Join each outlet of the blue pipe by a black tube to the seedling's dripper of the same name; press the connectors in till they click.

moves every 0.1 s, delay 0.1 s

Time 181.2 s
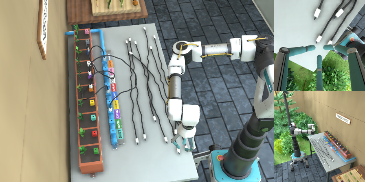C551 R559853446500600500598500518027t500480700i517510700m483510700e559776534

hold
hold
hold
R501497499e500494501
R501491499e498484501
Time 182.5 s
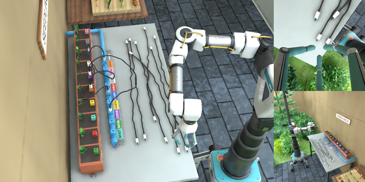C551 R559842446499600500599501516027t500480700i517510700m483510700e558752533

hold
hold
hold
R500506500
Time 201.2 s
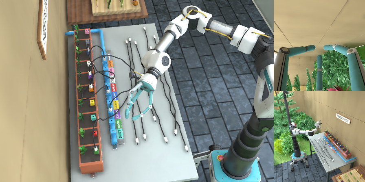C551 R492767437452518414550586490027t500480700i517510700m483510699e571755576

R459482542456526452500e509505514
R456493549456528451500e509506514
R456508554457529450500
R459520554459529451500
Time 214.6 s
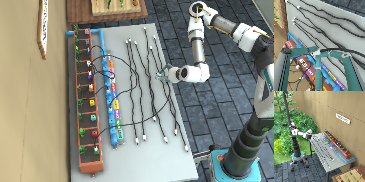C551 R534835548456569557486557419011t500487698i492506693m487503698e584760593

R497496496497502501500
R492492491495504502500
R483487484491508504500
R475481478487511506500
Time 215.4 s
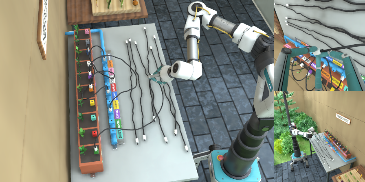C551 R522827538458577549466537413011t500487698i492506693m487503698e580758589

R459466468477518511500
R459466468478518511500
R459466468478519510500
R459466468478519510500
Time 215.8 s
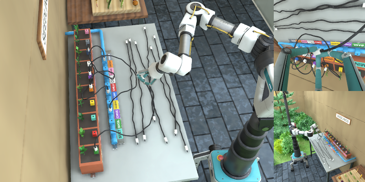C551 R508818528459583537446511416011t500487698i492506693m487503698e576754583

R459466469477518510500
R459467469477518511500e490496484
R459467469477518511500
R460466468478519511500
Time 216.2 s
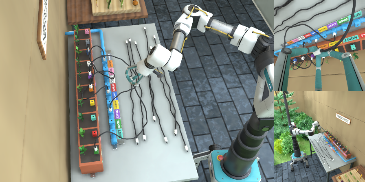C551 R491805514455587522427479435011t500487698i492506693m487503698e571753576

R460466469478519510500
R460467469478518510500
R460468469477518511500
R462471469477519511500
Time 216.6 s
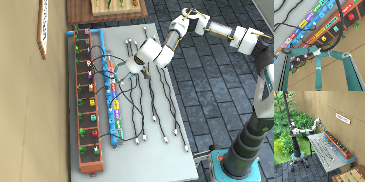C551 R476793503449586510419456462011t500487698i492506693m488503698e567752567

R467480472478519511500e491505480
R474492476478519511500e494512488
R484512483478518511500e500525503
R494530490477518511500
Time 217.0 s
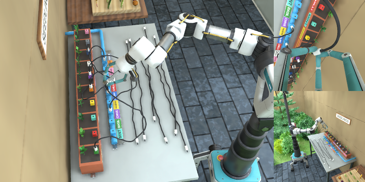C551 R463785492440580500420440496011t500487698i492506693m488503698e563753559

R503546496477518511500
R509556499477519510500
R512561500478519510500e517559520
R512563500478519510500e519560515
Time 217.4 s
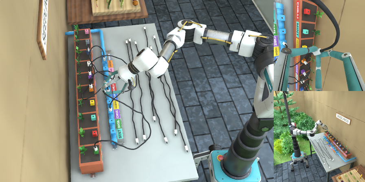C551 R461799489430571494431434531011t500487698i492506693m488503698e566769565

R512562500478518510500e521560511
R512561500478518510500e523560506
R510557499480516509500e522556501
R508552499483515508500e521550496
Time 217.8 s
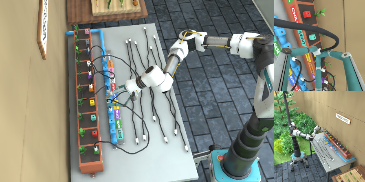C551 R464820490421561493449440562011t500487698i492506693m488503698e573790569

R505546499485513507500e519543493
R503541498487511506500e517537491
R502535498489509505500e514530491
R502530498491507505500e512525492
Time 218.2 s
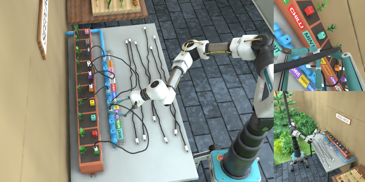C551 R466837490415553496466451580011t500487698i492506693m487503698e579806567

R502521499494505504500
R502515499496504502500
R501507499
hold
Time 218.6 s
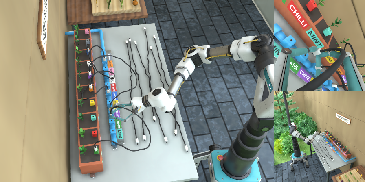C551 R466846490412548498474457586011t500487698i492506693m487503698e583813565

hold
hold
hold
hold
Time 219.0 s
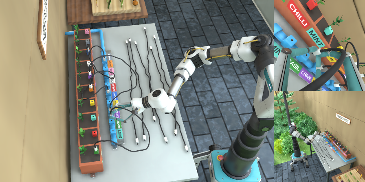C551 R466847490412548498475458587011t500487698i492506693m487503698e583814564

hold
hold
hold
hold
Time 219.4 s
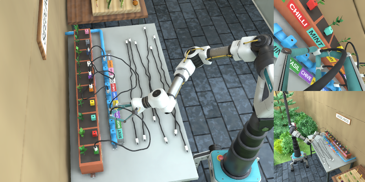C551 R466847490413548498475458587011t500487698i492506693m487503698e583814564

R501506500
R501513500
R502516499
R501514499
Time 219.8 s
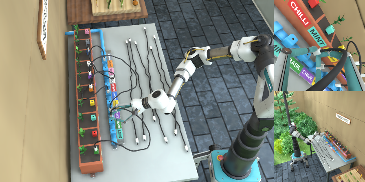C551 R466850490412548498475457587011t500487698i492506693m487503698e584815564

R501510499
R501508499
R501506499
R501506499
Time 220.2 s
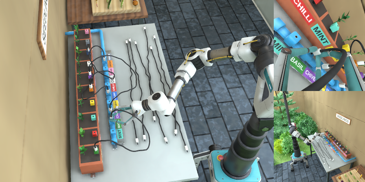C551 R466854490412548498475457587011t500487698i492506693m487503698e585817563

R501507499e500500500
R501508499
hold
hold
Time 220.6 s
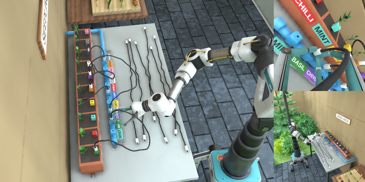C551 R466855490412548498475457587011t500488698i492507693m488504698e585817563

hold
hold
hold
R501507500500500501500t500545476i466469470m555471462
R502509500499500502500t500548473i463467466m558469457
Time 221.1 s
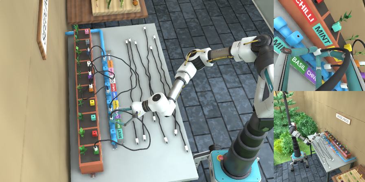C551 R466855490412548498475458587011t500488698i493507693m488504698e585817563

R502511500t500548473i462466466m559469457
R501513500i463466465m559468456
R501514500
R501515500
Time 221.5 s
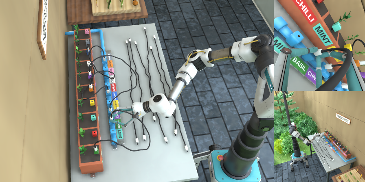C551 R466856490411545497476458587011t500490696i492508693m488505698e586819563

R501517500
R501515501
R501515501
hold
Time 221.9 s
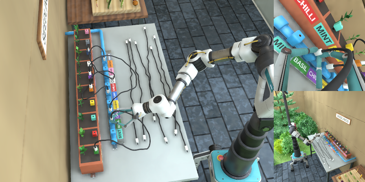C551 R466857490411545497476458587011t500490696i492509693m488506698e587819562

hold
hold
R500506500t500544477i465466468m556468460
R500499499t500540480i468468473m553470465e497496502
R500496499t500538482i471470476m550472468e497495502
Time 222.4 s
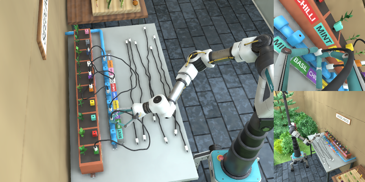C551 R466857490411545497476458587011t500490696i492509693m488506698e587820562

R500495499t500536483i474471478m548474470e498495502
Rt500535484i476472480m547475472e499497501
Rt500534485i477473481m546476474
Ri478474482m545477474
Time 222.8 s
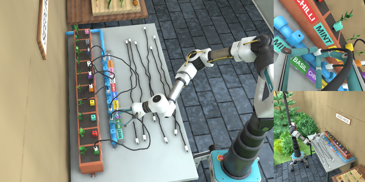C551 R466857490412547498475458587011t500489697i492508693m488505698e586818562

Rt500534485i478475482m544477475
Rt500533485
Ri478477483m543478476
Rt500523491i488483490m532484484
Rt500504499i509495502m510497496
Rt500490502i525504506m494506501
Rt500488502i527505506m492507501
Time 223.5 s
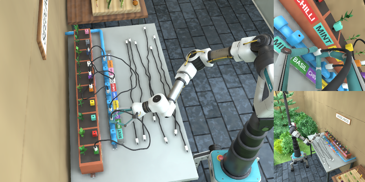C551 R466856490412547498475458587012t500488697i493509693m487505698e586818562

Rt500489502i524503505m490508502
Rt500496501i514500502m496503501
Rt500501500i504499501
R501499500499501500500i499499500m501499500
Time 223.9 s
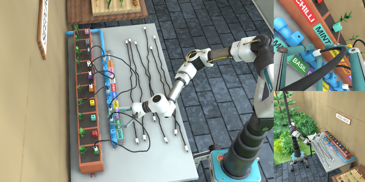C551 R466856489412547497475458587037t500475700i522513700m479513700e586818562

R501499500493504500500
R502498500486507500500
R502498499482510500500e513520491
R502497500481510500500e518527486
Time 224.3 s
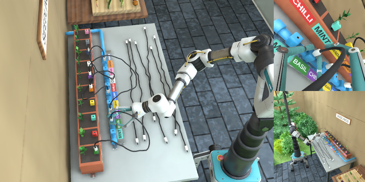C551 R466856490412547498478462590035t500477700i521512700m480512700e587819562

R505497500486508500500e518525487
R508494500e515517493
R515489501e511509501
R520485500500500500500t500503500i497499500m503498500e509504507
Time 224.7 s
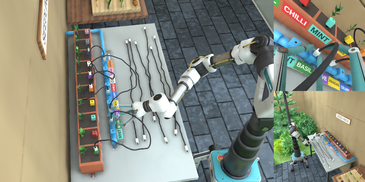C551 R467855490412547498488482598035t500477700i521512700m480512700e593827558

R527483500501500497500t500505499i494497498m506496498e506500512
R531481500501500494500t500515495i481489493m519489493e503497513
R537480499501500489500t500503499i496498499m504498499e500494512
R541480499500500485500t500495502i506503503m494504503e496491509
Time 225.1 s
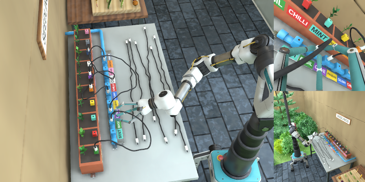C551 R476849490413549498487482598015t500485698i512507697m489506697e595828561

R544479500500500482500e492489506
R545478500501500480500e489488503
R544475499501500478500i501501500e485487498
R543471499501500478500e481485493
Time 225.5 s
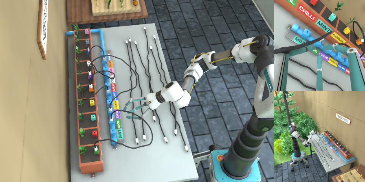C551 R491844491424565498484485598027t500480699i517510700m483510700e593825564

R541469499501500478500e479484489
R538469499501500479500e479485487
R531475500501500483500e482487489
R522481499501500488500e486486495
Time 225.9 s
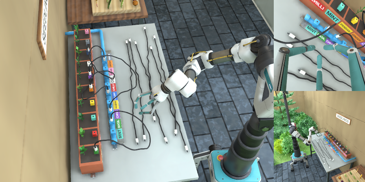C551 R507835491443582498480489597027t500480699i517510699m483510700e587820561

R512490500e491489501
R505495499500500497500
R502499499
R501499499
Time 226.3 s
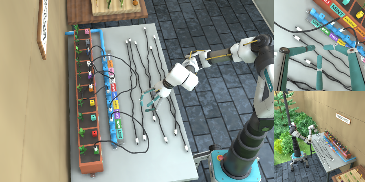C551 R513830491452588499479490597027t500480699i517510699m483510700e583816559

hold
hold
hold
hold
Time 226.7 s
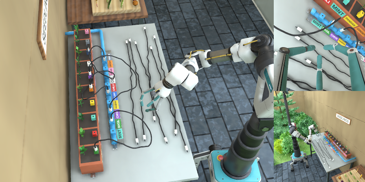C551 R513830491453588498479491597027t500480699i517510699m483510700e583816559

hold
hold
hold
hold
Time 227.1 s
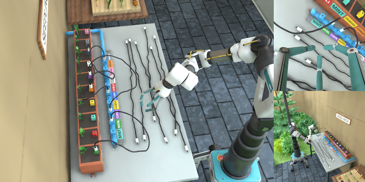C551 R513830491453588498479491597027t500480699i517510699m483510700e583816559

hold
hold
hold
hold
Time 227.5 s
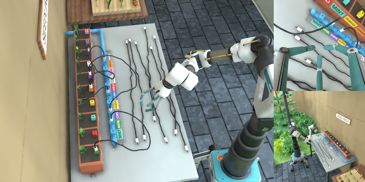C551 R513830491453588498479491597027t500480699i517510699m483510700e583816559

hold
hold
B502497500
B508488500
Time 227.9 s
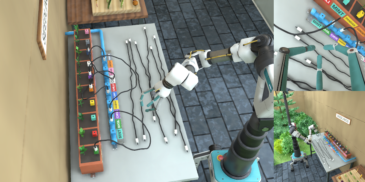C551 R513830491453588498479491597027t500480699i517510699m483510700e583816559

B516474500
B523461501
B527453501
B528451500
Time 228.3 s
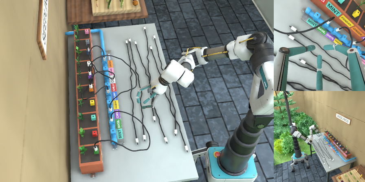C551 R509830496453588499479490597027t500480699i517510699m483510700e577816569

B527454500
B523463500
B517475500
B508488500
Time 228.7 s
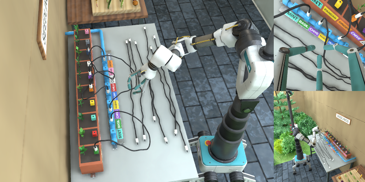C551 R495830522453588498479491597027t500480699i517510699m483510700e566816589

hold
hold
hold
hold
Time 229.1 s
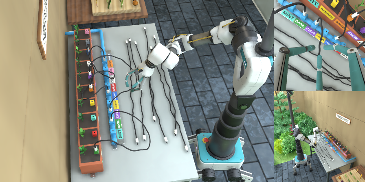C551 R494830523453588498479491597027t500480699i517510699m483510700e562816590

hold
hold
hold
hold
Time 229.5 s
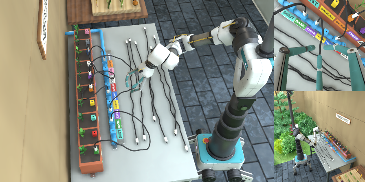C551 R494830523453588498479490597027t500480699i517510699m483510700e563816592

hold
hold
R500494504501499500500e498490512
R500488511501497499500e496478524
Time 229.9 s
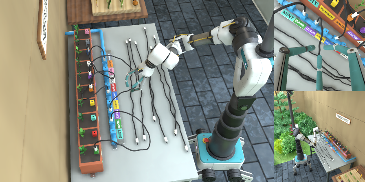C551 R494830523453588498479491597027t500480699i517510699m483510700e563816592

R498478524502494498500e495460542
R497470534502491497500e497445554
R496462546503488496500e504434563
R496460554503485495500e513433563
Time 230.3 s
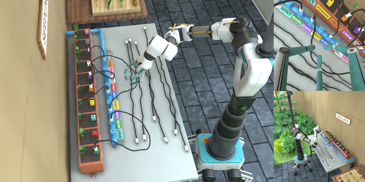C551 R492823532455589497471488595027t500480699i517510699m483510700e561804603

R495464561504483494500e522442558
R494472565504483494500e528456550
R493482569504482494500e532472542
R493490572505481494500e532481535
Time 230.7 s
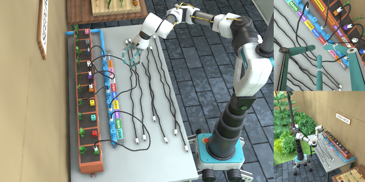C551 R491812551461592494454486588027t500480699i517510699m483510700e567783624

R492495574505480494500e530484529
R492498574505480494500
R492498574505480494500
R492499574506480494500
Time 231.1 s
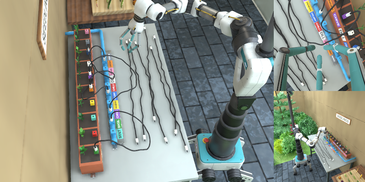C551 R488810580471595490432487572027t500480699i517510699m483510700e578777635

R492499574506480494500
R492500574506480494500
R492503574506480494500
R493507573506480494500
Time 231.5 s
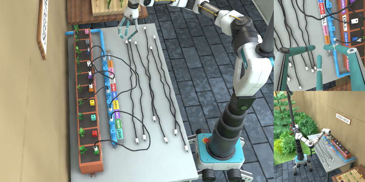C551 R485810607481598490416488552027t500480699i517510699m483510700e582773638

R493513570506480495500
R493519568506481495500e489495493
R493527565506482495500e485496490
R494534562506483495500e482498487
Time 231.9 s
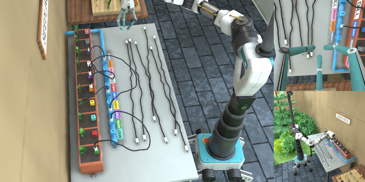C551 R482816633490599493405492530027t500480699i517510699m483510700e579771637

R494542557505484496500
R495548551505485496500
R496553542505486497500
R497555531505488497500
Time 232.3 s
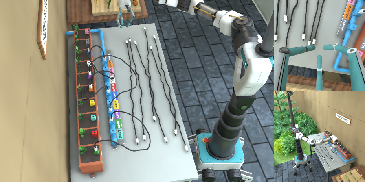C551 R480831654497600496401497511027t500480699i517510699m483510700e572771632

R499552519504491498500
R501546509503493499500
R502534502
R502523500502498500500
